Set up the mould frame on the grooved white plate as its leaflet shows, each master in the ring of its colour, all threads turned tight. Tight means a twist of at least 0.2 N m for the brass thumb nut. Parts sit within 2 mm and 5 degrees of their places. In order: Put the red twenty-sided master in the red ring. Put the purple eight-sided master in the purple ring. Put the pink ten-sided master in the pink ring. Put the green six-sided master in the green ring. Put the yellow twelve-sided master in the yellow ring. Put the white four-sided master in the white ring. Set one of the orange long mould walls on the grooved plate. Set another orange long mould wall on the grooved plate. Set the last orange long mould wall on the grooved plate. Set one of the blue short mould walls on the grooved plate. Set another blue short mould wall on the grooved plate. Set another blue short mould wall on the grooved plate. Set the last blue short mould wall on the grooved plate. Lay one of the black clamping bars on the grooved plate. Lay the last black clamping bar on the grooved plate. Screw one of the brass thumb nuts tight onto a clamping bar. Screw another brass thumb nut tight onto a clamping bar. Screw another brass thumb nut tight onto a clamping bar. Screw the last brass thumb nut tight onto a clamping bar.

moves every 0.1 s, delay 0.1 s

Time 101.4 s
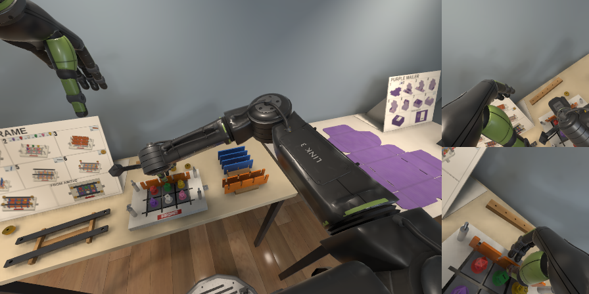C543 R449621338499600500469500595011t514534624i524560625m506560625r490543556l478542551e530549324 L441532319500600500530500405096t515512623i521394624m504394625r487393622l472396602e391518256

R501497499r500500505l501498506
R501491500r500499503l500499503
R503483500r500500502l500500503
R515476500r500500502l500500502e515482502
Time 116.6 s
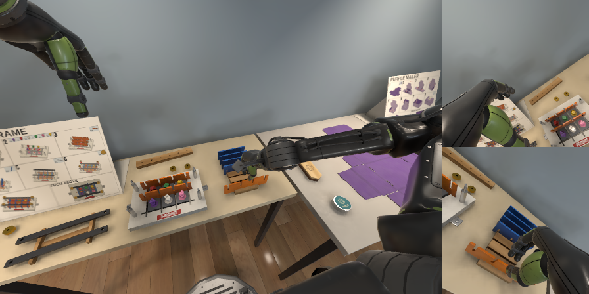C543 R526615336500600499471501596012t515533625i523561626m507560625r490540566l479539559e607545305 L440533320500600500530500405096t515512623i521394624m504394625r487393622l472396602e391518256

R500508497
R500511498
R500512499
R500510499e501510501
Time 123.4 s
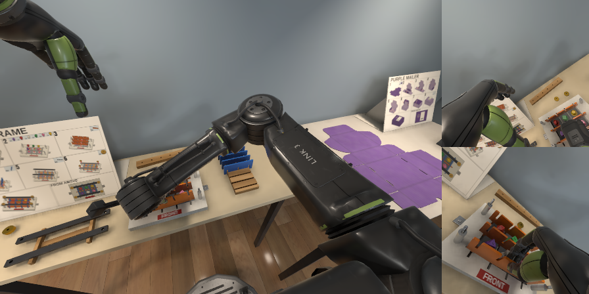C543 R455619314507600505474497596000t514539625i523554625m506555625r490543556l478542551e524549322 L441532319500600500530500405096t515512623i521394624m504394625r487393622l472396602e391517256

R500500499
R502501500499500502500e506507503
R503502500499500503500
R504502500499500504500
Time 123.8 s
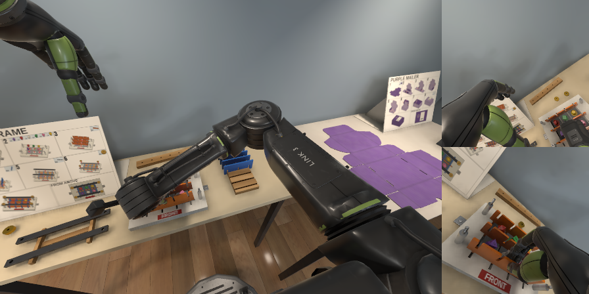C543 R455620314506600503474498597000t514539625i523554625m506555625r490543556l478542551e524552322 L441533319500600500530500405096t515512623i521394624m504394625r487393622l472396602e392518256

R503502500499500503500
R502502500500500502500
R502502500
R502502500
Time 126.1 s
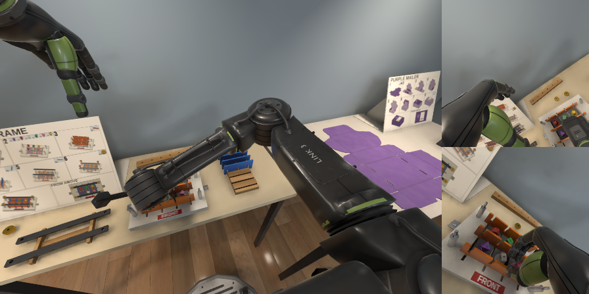C543 R458614318502600503474498597012t515533625i524560625m506560625r490540564l478540558e530552324 L441533319500600500530500405096t515512623i521394624m504394625r487393622l472396602e392518256

R531491535r500500502e544491508
R534496538499499501500l500499501e545495505
R533496538e546498503
R533497537e541499500
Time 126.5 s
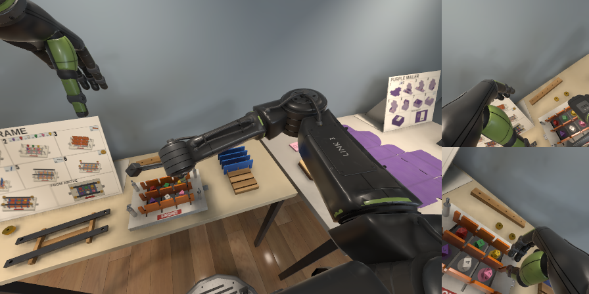C543 R471610333501600502474499596012t515533625i524560625m506560625r490540566l479539559e547547327 L441532319500600500530500405096t515512623i521394624m504394625r487393622l472396602e391518256

R533497538500500500500e541499498
R533496538499499500500e539501496
R533496537e537499494
R533497537500500501500
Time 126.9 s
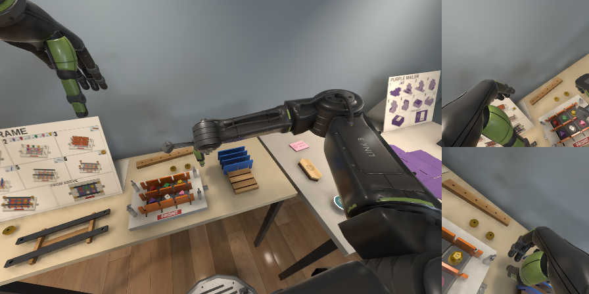C543 R485609350501600500473500596012t515533625i524560625m506560625r490540566l478539559e565547326 L441533319500600500530500405096t515512623i521394624m504394625r487393622l472396602e391518256

R533496538500500501500
R533496538
R532498536499499500500
R529504533e517503494
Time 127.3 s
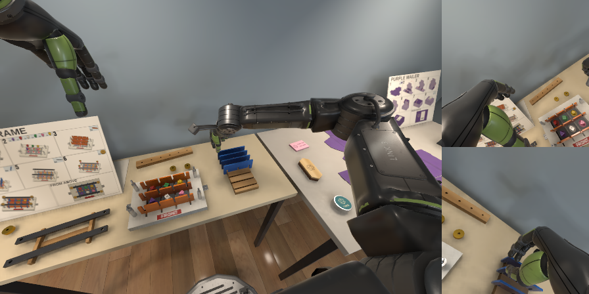C543 R499608367500600500472500596012t515533625i524560625m506560625r490540566l478539559e578548323 L441532319500600500530500405096t515512623i521394624m504394625r487393622l472396602e391517256

R525510528e511504496
R515514516
R505515505
R500509500
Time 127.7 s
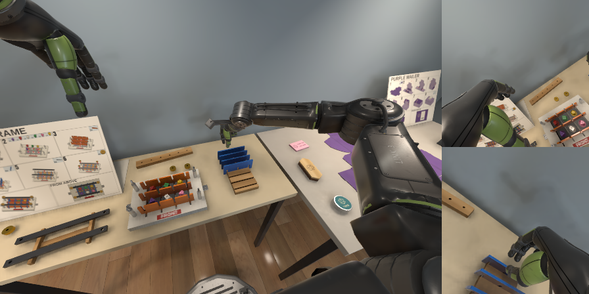C543 R508613377500600499471501596012t515533625i524560625m506560625r490540566l478539559e583550321 L441532319500600500530500405096t515512623i521394624m504394625r487393622l472396602e391517256

hold
hold
hold
R500498499500500501500
R500499499
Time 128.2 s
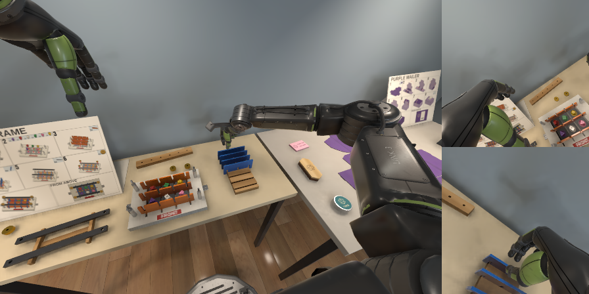C543 R508615377500600499471501596012t515533625i524560625m506560625r490540566l478539559e583551321 L441532319500600500530500405096t515512623i521394624m504394625r487393622l472396602e391517256

R500504498
R500509498
R500511498
R500511499501500500500
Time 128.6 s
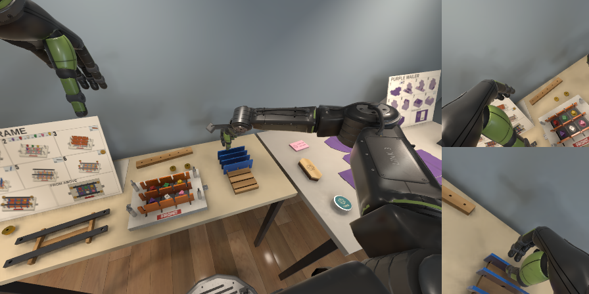C543 R508617377499600499471501596012t515533625i524560625m506560625r490540566l478539559e584553321 L441532319500600500530500405096t515512623i521394624m504394625r487393622l472396602e391517256

R500510499
R500507499
R500503499
hold
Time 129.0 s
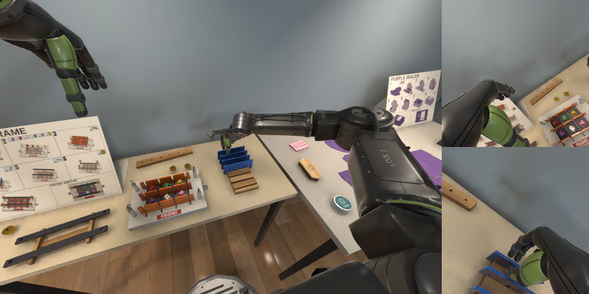C543 R508621377499600500471500596012t515533625i524560625m506560625r490540566l478539559e583555322 L441532319500600500530500405096t515512623i521394624m504394625r487393622l472396602e391517256

hold
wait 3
R499498498
hold
hold
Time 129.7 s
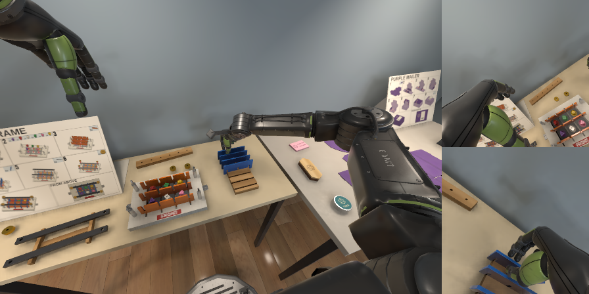C543 R508622377499600500471500596012t515533625i524560625m506560625r490540566l478539559e583555322 L441532319500600500530500405096t515512623i521394624m504394625r487393622l472396602e391517256

hold
R500500499t500506500i500495500m500495500
hold
R500500499t500506500i500494500m500495500
Rt500505500i500494500m500495500
Rt500502499i500498499m500499499
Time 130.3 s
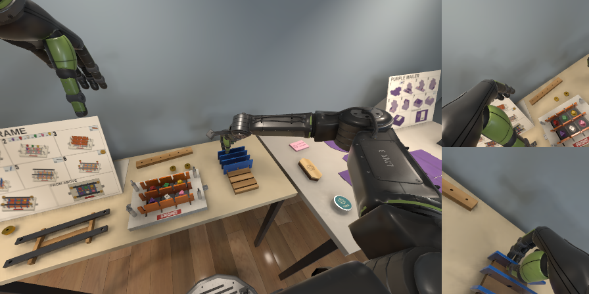C543 R508622377499600500471500596003t515538625i524556626m506556626r490540566l478539559e583555322 L441532319500600500530500405096t515512623i521394624m504394625r487393622l472396602e391517256

Rt501507497i499498498m500498498r500500499
Rt501512496i499497498m500496498r500500497l501500497
Rt501513496i499495498m500495498
Rt501511496r500500497
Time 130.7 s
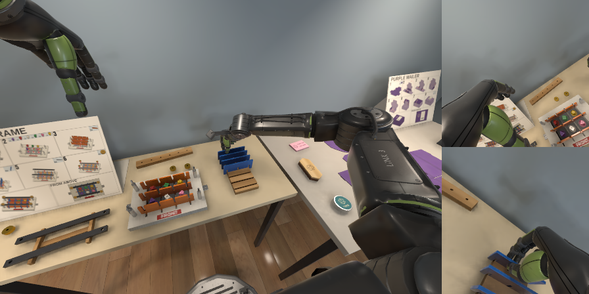C543 R508622377499600500471500596001t515539624i524555625m506555625r490540565l478539559e583555322 L441532319500600500530500405096t515512623i521394624m504394625r487393622l472396602e391517256

R500498499i498494498m499494497r500500497l501501497
R500494499
R500489499r500500497
R499479499500499500500r500501497l500500498e499487500
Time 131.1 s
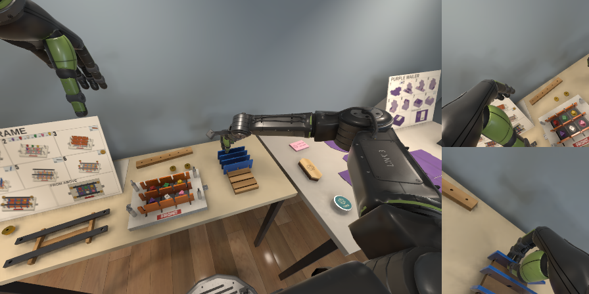C543 R508621377499600500471500596001t515539624i523555625m506555625r490540561l479540555e583555322 L441532319500600500530500405096t515512623i521394624m504394625r487393622l472396602e391517256

R496471496500498500500e501485499
R486468487500492500500e498487500
R477470479500485499500r500501498l500501498e495488501
R472473475500482499500e492488502
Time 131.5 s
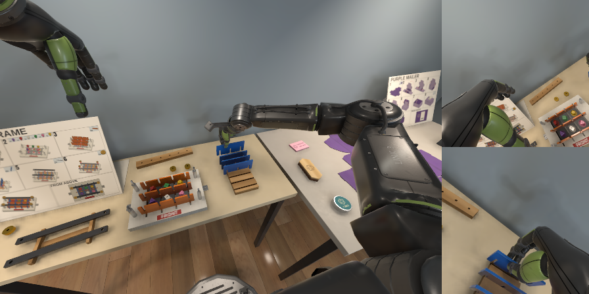C543 R505611374499600500466500594001t515539624i523555625m506555625r490541558l479540553e584550321 L441532319500600500530500405096t515512623i521394624m504394625r487393622l472396602e391518256

R470477473500482500500e491489502
R470479473500481500500r499501499l500501499e489492503
R470480474500481500500e488491503
R470481474500481501500
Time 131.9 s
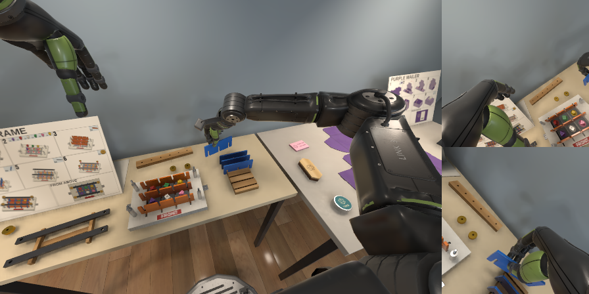C543 R492601363501600500441500581001t515539624i523555625m506555625r490542556l478541551e580545322 L441532319500600500530500405096t515512623i521394624m504394625r487393622l472396602e391518256

R470484473500481500500
R470486473500481500500
R470488474500482500500
R471491474500482500500
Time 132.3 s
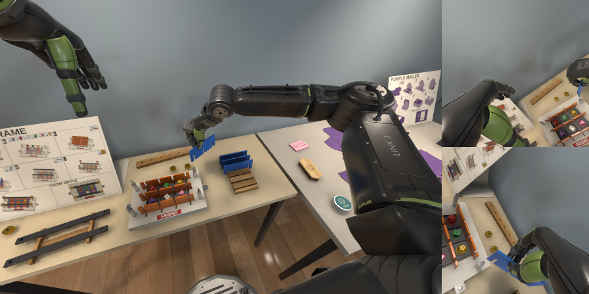C543 R479594352501600501420500560001t515539624i523555625m506555625r490542556l478542551e574542324 L441532319500600500530500405096t515512623i521394624m504394625r487393622l472396602e391518256

R471493473500481500500e479498504
R471496473500481500500e477499504
R471497473500482500500e475503504
R471500473500482501500e475504503
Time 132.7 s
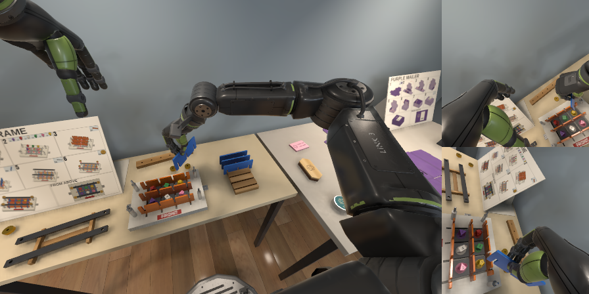C543 R466591340501600501406500535001t515539624i523555625m506555625r490542556l478542551e564542326 L441532319500600500530500405096t515512623i521394624m504394625r487393622l472396602e391518256

R471503473500481501500
R471505473500481500500
R471506473500481500500
R471507474501481500500
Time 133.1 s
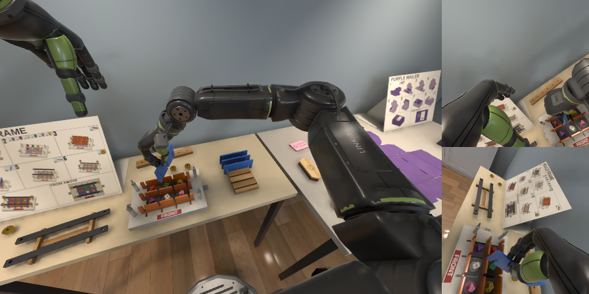C543 R452592329501600501400500507001t515539624i523555625m506555625r490542556l478542551e552544327 L441532319500600500530500405096t515512623i521394624m504394625r487393622l472396602e391517256

R472509474501482500500
R474514475500483500500
R477519478500485501500
R487521487500491501500e483513497
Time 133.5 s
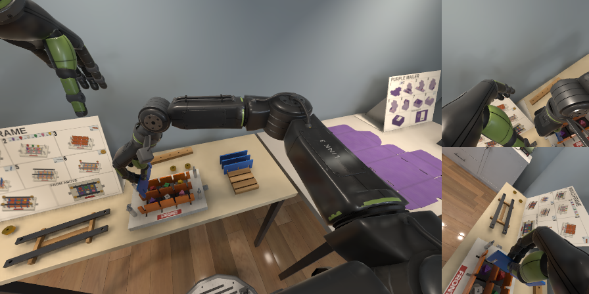C543 R440597318501600502402501479001t515539624i523555625m506555625r490542556l478542551e538550326 L441532319500600500530500405096t515512623i521394624m504394625r487393622l472396602e391517256

R497518495
R502510499
hold
R501499500
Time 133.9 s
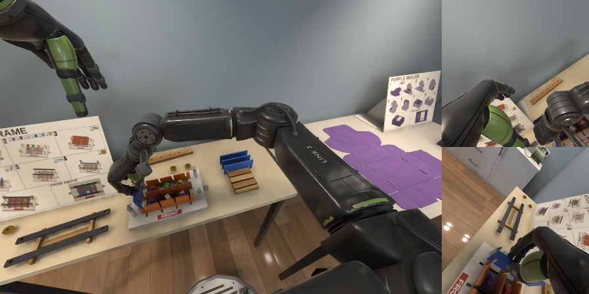C543 R436605314500600502404501471001t515539624i523555625m506555625r490542556l478542551e534555325 L441532319500600500530500405096t515512623i521394624m504394625r487393622l472396602e392517256

hold
hold
hold
hold
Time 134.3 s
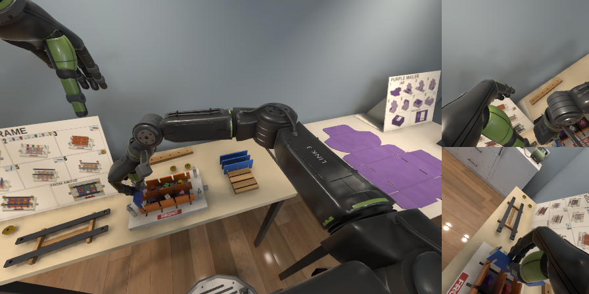C543 R436606314500600502404501472001t515539624i523555625m506555625r490542556l478542551e534555325 L441532319500600500530500405096t515512623i521394624m504394625r487393622l472396602e391518256

hold
R502498500
R503498500
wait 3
R502500499501499503500
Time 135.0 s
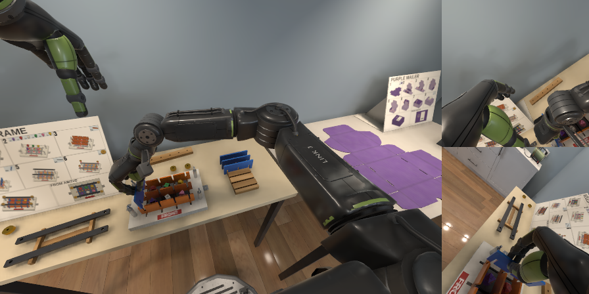C543 R436605315500600502404501472001t515539624i523555625m506555625r490542556l478542551e534555325 L441532319500600500530500405096t515512623i521394624m504394625r487393622l472396602e391518256

R503501498501498506500
R503501498
R502501499
R501501499
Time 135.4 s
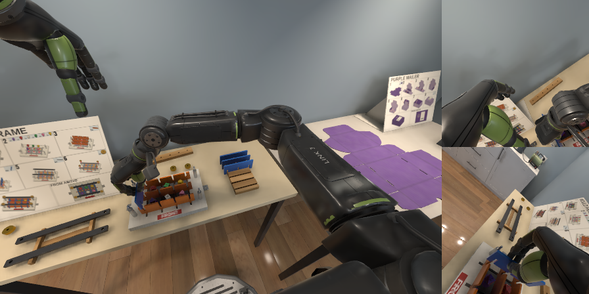C543 R437606314495600503405496470001t515539624i523555625m506555625r490542556l478542551e537556326 L441532319500600500530500405096t515512623i521394624m504394625r487393622l472396602e391517256

R501501499
R501501499
R501502499
R501504499
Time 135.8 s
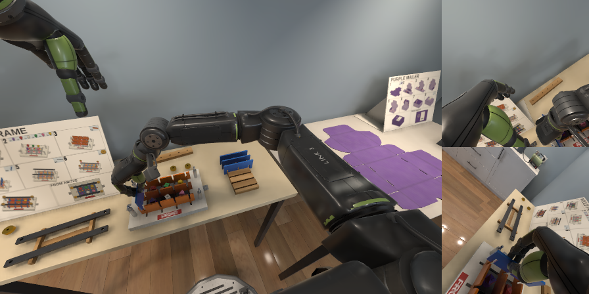C543 R437607314495600503405496470001t515539624i523555625m506555625r490542556l478542551e537557326 L441532319500600500530500405096t515512623i521394624m504394625r487393622l472396602e391518256

R501505500t500510497r500501500
R501508500
R502510499
R502509499
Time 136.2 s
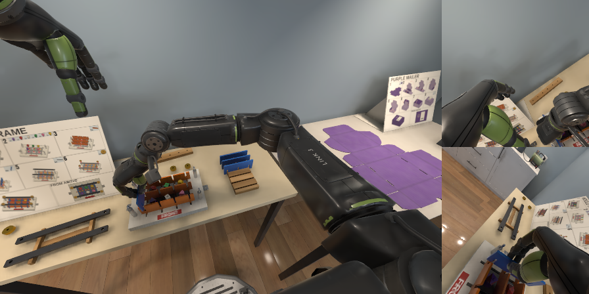C543 R437610314495600503405496470001t515539624i523555625m506555625r490543556l478542551e536559326 L441532319500600500530500405096t515512623i521394624m504394625r487393622l472396602e391518256

R501506499
hold
hold
hold
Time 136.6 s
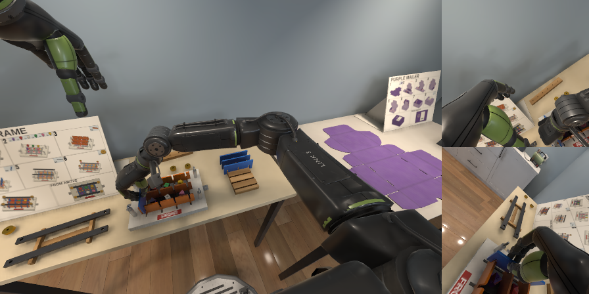C543 R437613314495600503405496470001t515539624i523555625m506555625r490543556l478542551e536561326 L441532319500600500530500405096t515512623i521394624m504394625r487393622l472396602e391517256

R501499500501501500500
R501500500
R501501499501501500500
R501502499
